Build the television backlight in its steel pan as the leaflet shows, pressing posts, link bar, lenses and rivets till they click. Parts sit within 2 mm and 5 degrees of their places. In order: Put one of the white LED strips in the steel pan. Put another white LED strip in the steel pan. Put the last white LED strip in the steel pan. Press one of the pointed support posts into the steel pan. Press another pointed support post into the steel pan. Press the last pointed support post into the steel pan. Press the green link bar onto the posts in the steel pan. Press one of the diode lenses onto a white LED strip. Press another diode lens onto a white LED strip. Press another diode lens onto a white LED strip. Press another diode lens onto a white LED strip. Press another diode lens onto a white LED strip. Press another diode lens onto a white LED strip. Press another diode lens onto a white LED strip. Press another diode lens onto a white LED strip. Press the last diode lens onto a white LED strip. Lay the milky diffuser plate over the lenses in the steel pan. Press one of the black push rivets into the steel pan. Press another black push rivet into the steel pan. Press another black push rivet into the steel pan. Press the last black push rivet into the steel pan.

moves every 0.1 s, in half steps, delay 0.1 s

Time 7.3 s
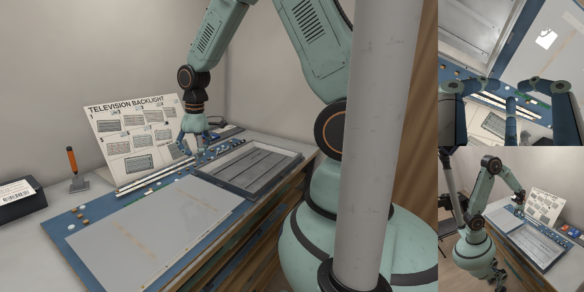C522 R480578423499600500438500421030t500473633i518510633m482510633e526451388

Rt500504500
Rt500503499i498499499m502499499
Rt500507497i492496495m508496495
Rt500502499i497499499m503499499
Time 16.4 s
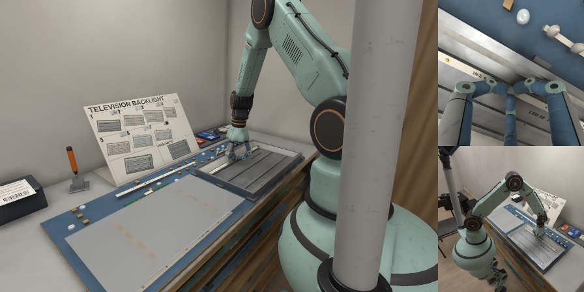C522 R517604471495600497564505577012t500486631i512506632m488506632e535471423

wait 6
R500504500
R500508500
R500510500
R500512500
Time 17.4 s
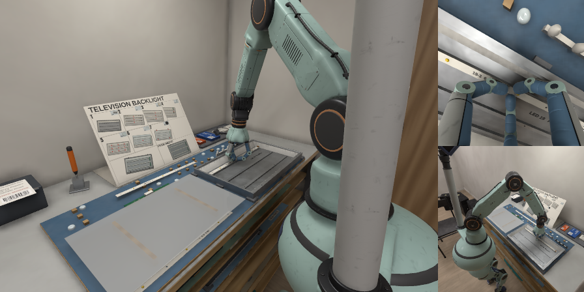C522 R517604471495600497564505577012t500486631i512506632m488506632e535472424

hold
Ri497500499m503499499
Ri497499498m503499498
Ri496499498
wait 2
R500502500i497500499m503499499
R500500500t500498502i500501500m500501500
Rt500496502i503503501m497502501
Ri504503501m496503501
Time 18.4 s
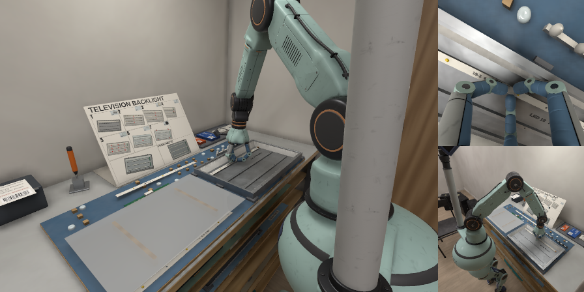C522 R517605471495600497564505577012t500485631i512506632m488506632e535472424

Rt500495502i504503501m496503501
hold
Rt500496502m499501500
Rt500497503i503502501
Rt500498503i502502501m501500500
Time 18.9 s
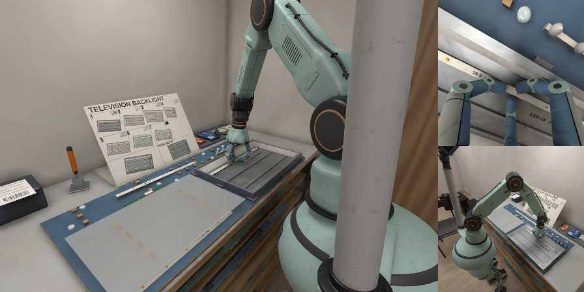C522 R517605471495600497564505577021t500481632i516509632m484509633e535472424

hold
R500498500
R500486500
R498470499500498500500i500499500
R492452497500490500500t500501500
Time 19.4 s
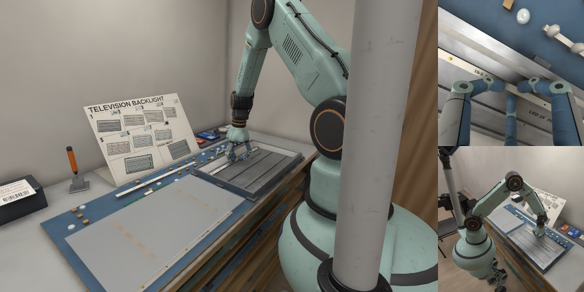C522 R517603471495600497563505577023t500480634i517510633m484509633e535471423

R482446491502476501500t500502499
R462466483502450501500i499499500
R448490475503428500500t500501499
R440500473504418501500
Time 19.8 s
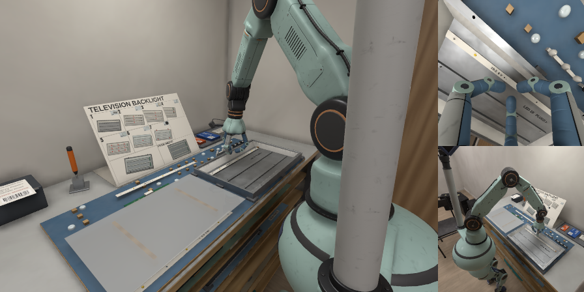C522 R511594468495600497539504592021t500482633i516509633m484509633e535466418

R441500472504416501500
R441500472504416501500
R439500471503416502500
R441502472502418501500
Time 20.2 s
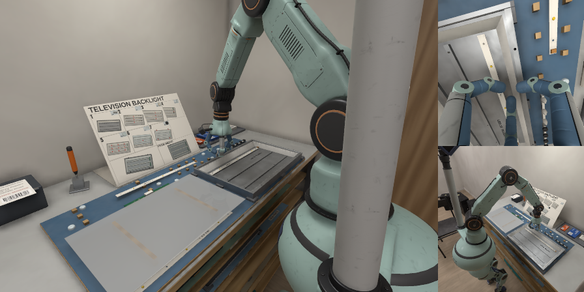C522 R496594461497600499468500595020t500482633i516509633m484509633e527466413

R440500473503418500500
R438500472504416501500
R439500471502416501500
R438500472502414501500
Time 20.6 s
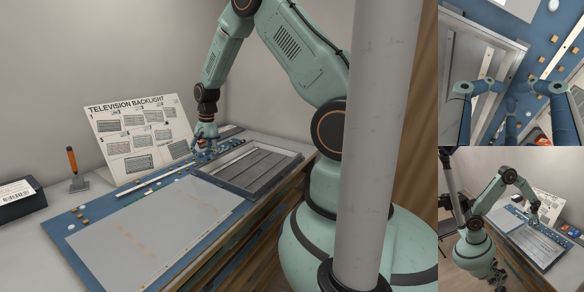C522 R485594456497600499423498564020t500482633i516509633m484509633e522467410

R438500472502414501500
R439500471503416500500
R441500472503416500500
R440500473503416500500
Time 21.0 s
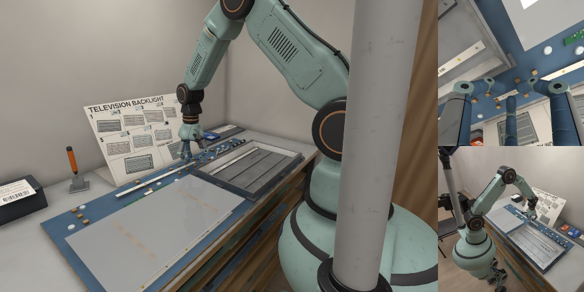C522 R469594449498600500400498496020t500482633i516509633m484509633e514469406

R440500473500416500500
R440500473500416500500
R442502473501420498500
R452512478503434500500
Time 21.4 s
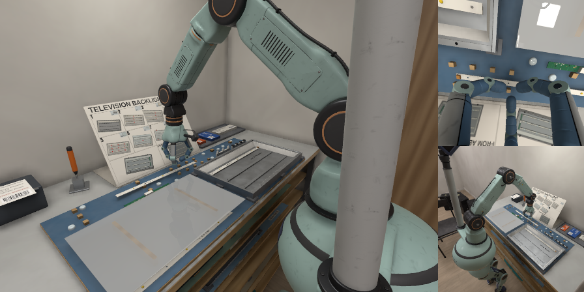C522 R458594443499600500417499444020t500482633i516509633m484509633e509472404

R465524483500450500500
R481530492500472500500
R494528498
R500516500
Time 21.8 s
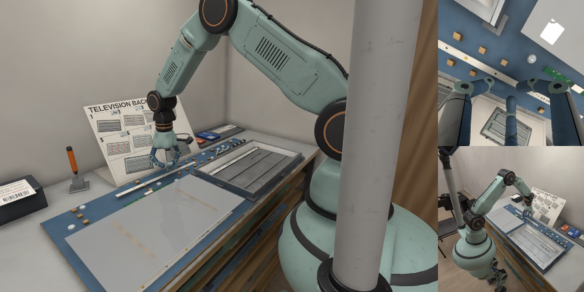C522 R451600440500600501439501421020t500482633i516509633m484509633e503478403

hold
hold
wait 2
R500510500
R500518500
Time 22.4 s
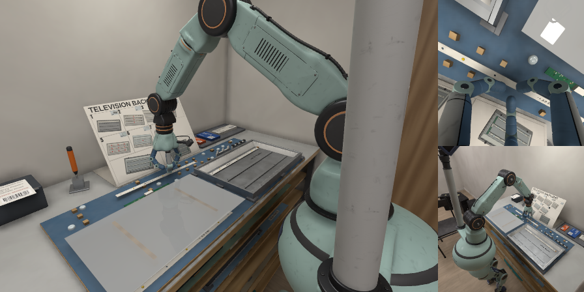C522 R451601440499600501439500421020t500482633i516509633m484509633e503478403

R500520500
R502518501
R502518501
R500514500
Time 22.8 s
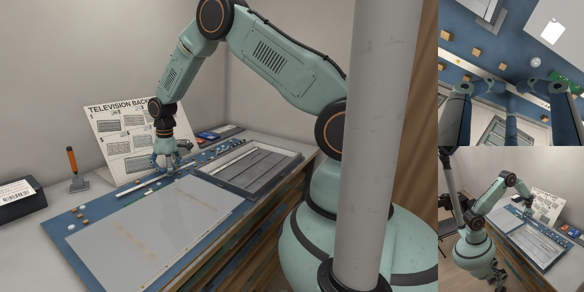C522 R451605440500600501438501421020t500482633i516509633m484509633e501481405

hold
hold
Rt500503502i496498500m504497500
Rt500503501
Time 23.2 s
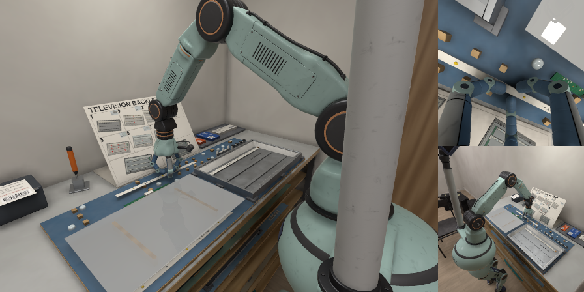C522 R452606441500600501438501421019t500483631i516509633m484509633e501481405

hold
Rt500499501i498499499m502499499
Rt500500499i496498497m504498497
Ri495498497
Rt500501500
hold
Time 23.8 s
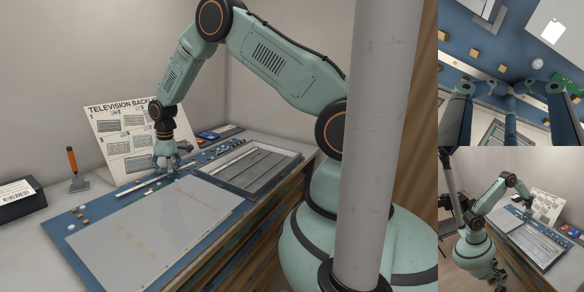C522 R451606440499600501438501421011t500487630i512506632m488506632e501481405

Rt500500501
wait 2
R500496500
R500486500
R500476500
R500470500
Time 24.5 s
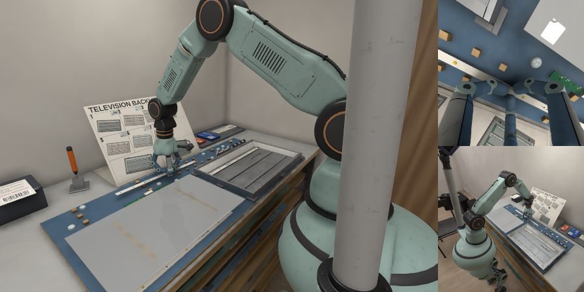C522 R451604440499600501438501421011t500487630i512506632m487506632e501480404

R502460501
R506452502
R527454508
R549462515
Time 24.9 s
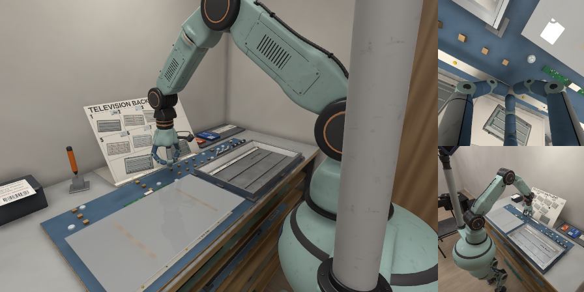C522 R453595441499600501438501421011t500487630i512506632m487506632e504475402

R571480522
R586494526500500497500
R590500527
R590500527501500498500
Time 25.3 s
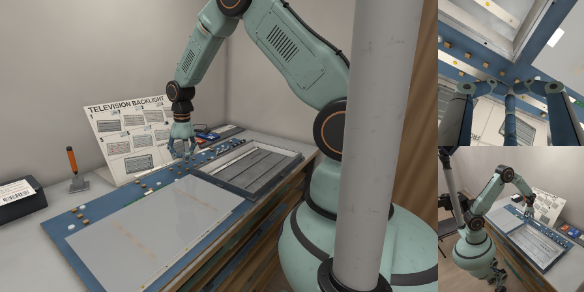C522 R472591447500600501438501421011t500487630i512506632m487506632e515467404

R589500529502500497500
R594500529
R591500530
R588500527502502497500
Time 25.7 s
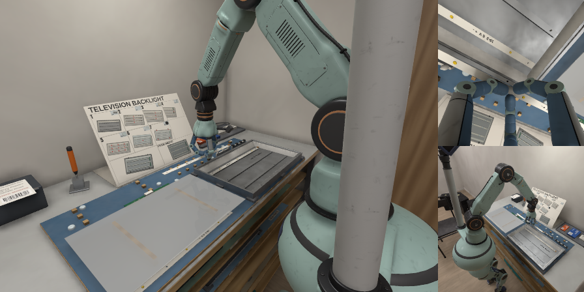C522 R489591452501600502438502421011t500487630i512506632m487506632e522463406

R590500527
R592500528
R592500528500500497500
R589500529502500497500
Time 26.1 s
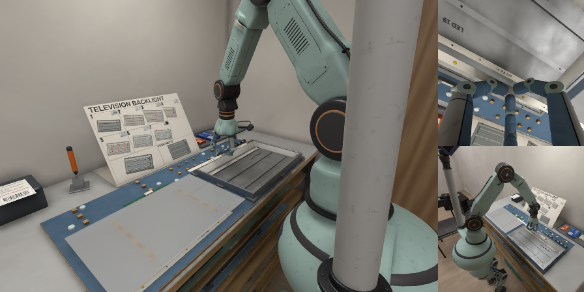C522 R512591460502600503438504422011t500487630i512506632m487506632e533460410

R589500529502500497500
R589500529
R584508525
R572516521501500496500
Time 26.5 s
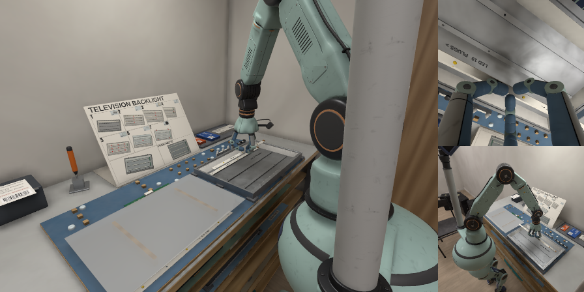C522 R529591465503600504438505422011t500487630i512506632m487506632e539459412

R547528514
R521536509501500498500
R508536503
R500526500
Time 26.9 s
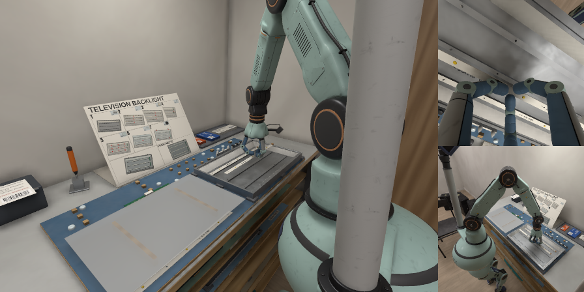C522 R538598468505600504438506422011t500487630i512506632m487506632e543463418

R498514499
hold
hold
R500500500
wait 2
R498506499
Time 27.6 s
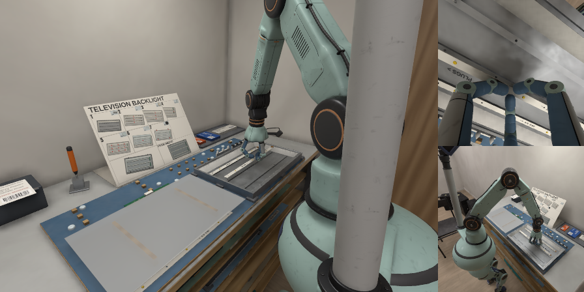C522 R538601468505600505438507422011t500487630i512506632m487506632e542465420

R498512499499500502500
R498514499
R497512500
hold
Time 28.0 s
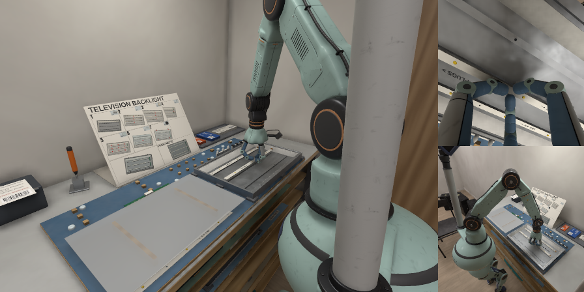C522 R537603468504600504438506422011t500487630i512506632m487506632e542466421

R500502500
hold
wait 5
R500500500499500502500
R500504500
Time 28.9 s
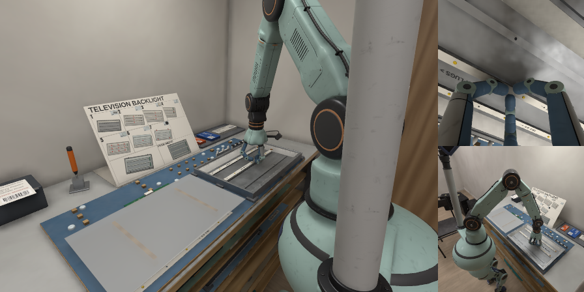C522 R537604468504600504438506422011t500487630i512506632m487506632e542467422

R500510500
R500512500
R500510500
hold
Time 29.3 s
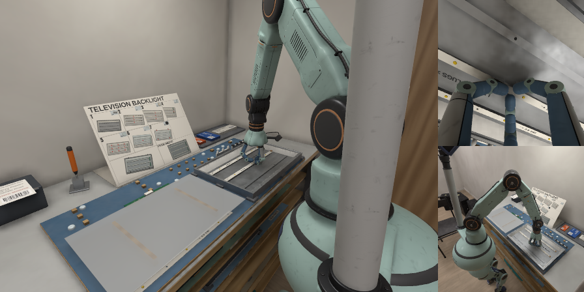C522 R537605468504600503438505422011t500487630i512506632m487506632e542468423

R500506500
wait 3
R500502500i497500499
R500500500t500497502i500501500m501501500
Rt500495502i503503501m498503501
Ri504504501m496504501
Rt500495503i505504501m496504501
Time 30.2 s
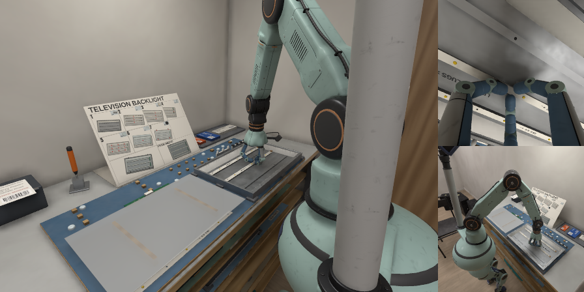C522 R537605468504600504438505422014t500485631i513507632m487507632e542468423

Rt500495502i503502500
Rt500495503m499501500
hold
Rt500490503i505503500m495503500
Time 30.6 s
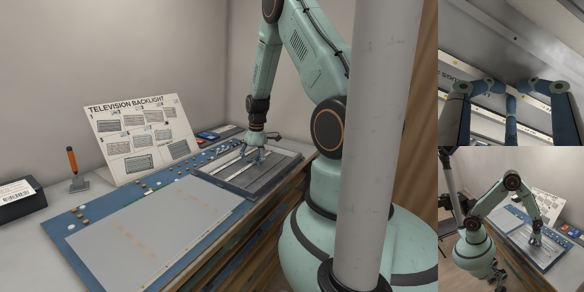C522 R537605468504600504438505422022t500482631i517510632m484510633e542468423

Rt500488503
R500502500t500489502
Rt500491502
R500500500t500494502
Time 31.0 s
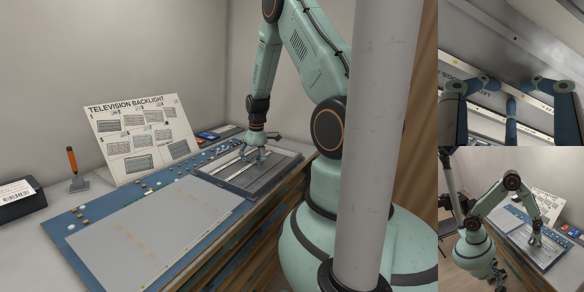C522 R537605468504600504438505422035t500473632i521512633m479512633e542467422

R500486500t500496503
R502472501t500499502
R500462500t500504500
R500458500t500506498
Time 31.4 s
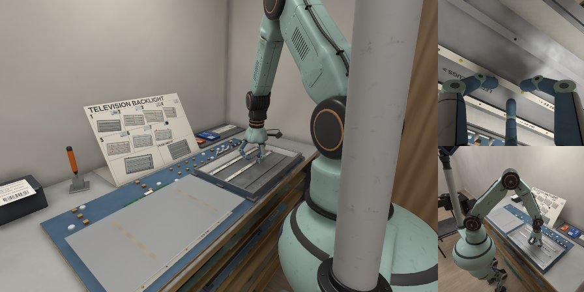C522 R537601468504600504438505422038t500469635i521512633m479513633e542466421

R500462500t500505498
R500470500
R500484500
hold
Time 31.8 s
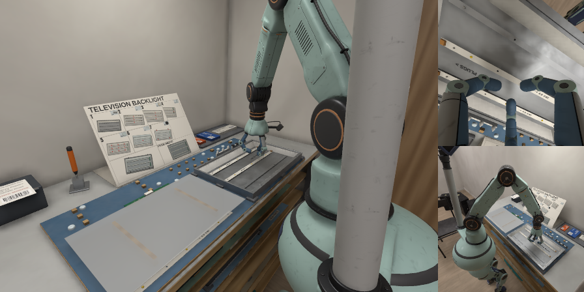C522 R537594468504600504438505422034t500474633i521512633m479513633e544461416

R500500500
hold
Rt500495500i505503500m495503500
R500500500t500491506i516509513m484509513
Rt500478513i524514514m475514514
Rt500470512i528516510m472516510
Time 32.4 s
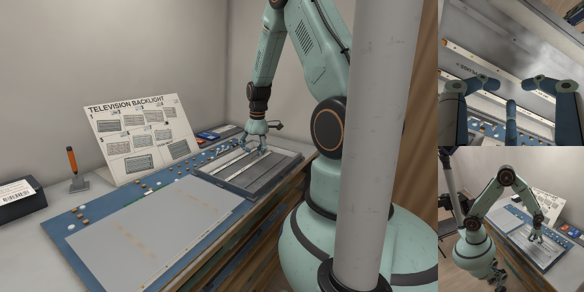C522 R537593468504600504438505422045t500470634i526515636m474515636e544460415

Rt500464507i533519503m467519503
Rt500468503i527516501m473515501
Rt500476500
Rm493504499
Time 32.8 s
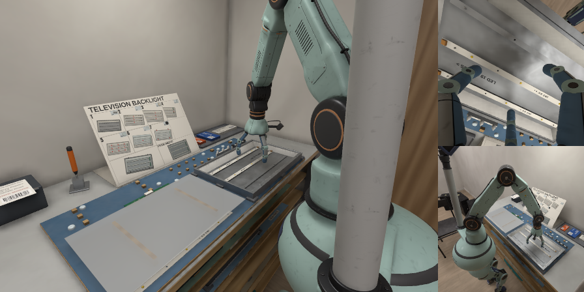C522 R537593468504600504438505422138t500426648i568539647m432539647e544460415

hold
hold
hold
R498486496
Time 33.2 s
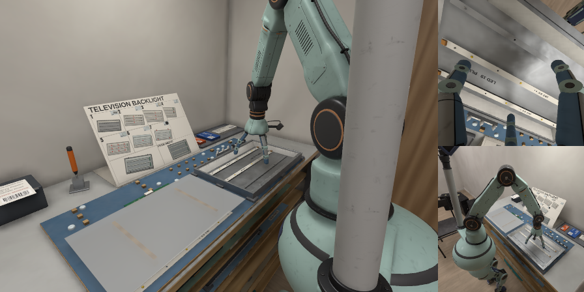C522 R537593468504600504438505422142t500418647i571541647m429541647e544460415

R494476488
R483480464502504501500
R470492441502508501500
R459498423500512503500
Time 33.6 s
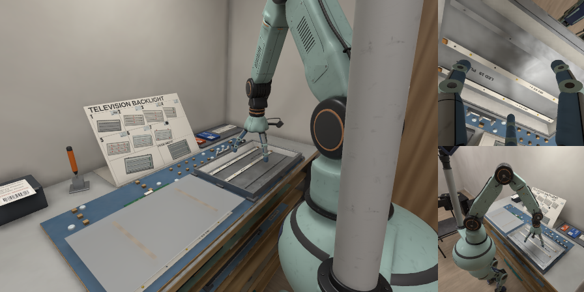C522 R536590464503600504437505422142t500418647i571541647m429541647e544457411

R455500412501512506500
R454500409501512506500
R454500409500514503500
R453500410500514503500
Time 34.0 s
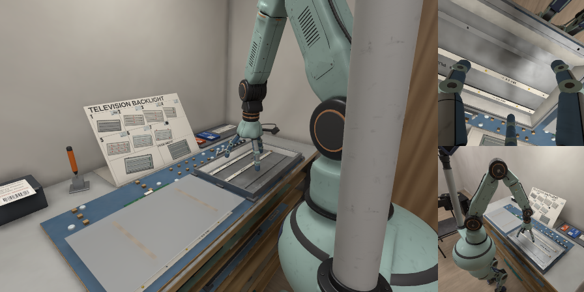C522 R526590445501600505430504428142t500418647i571541647m429541647e540452401

R451500409501512506500
R450500411501512506500
R449500415499512504500
R445500417499512504500
